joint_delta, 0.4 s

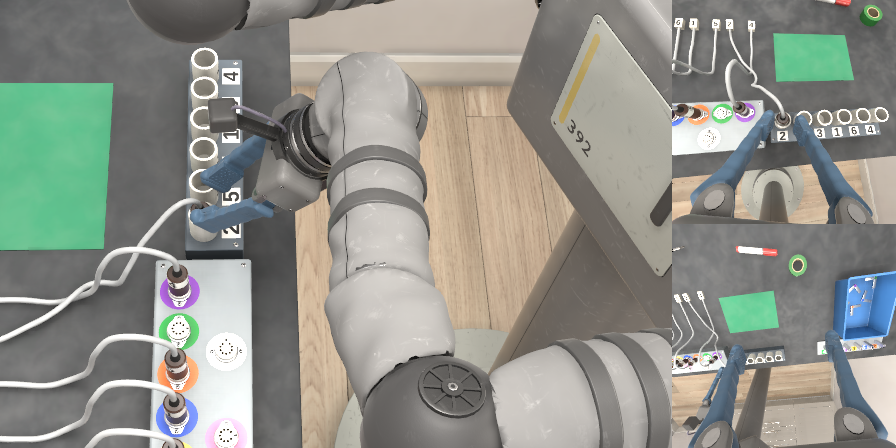R joints 101 -8 71 88 23 143 62, 461 -525 321, 0 0 -100, -38 -93 0, 124. L joints 99 -8 -105 111 -148 83 -110, 389 -219 109, 46 -34 -82, -59 -80 0, 31. Camera 591 301 1097, -27 -39 -88, -89 46 6

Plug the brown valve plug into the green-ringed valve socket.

L479491483462493475494499
